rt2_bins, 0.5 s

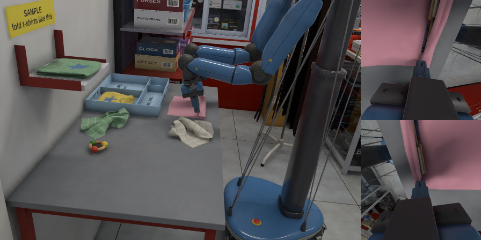R 439 -96 865, -30 0 -95, 95 0 -30, 2. L 450 97 857, -29 0 -96, -96 0 29, 2. Base. Camera 448 1448 1443, 5 -90 -43, -99 -9 7

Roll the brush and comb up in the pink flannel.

0 130 128 125 128 129 128 255 130 128 125 128 132 128 255 128 128 128
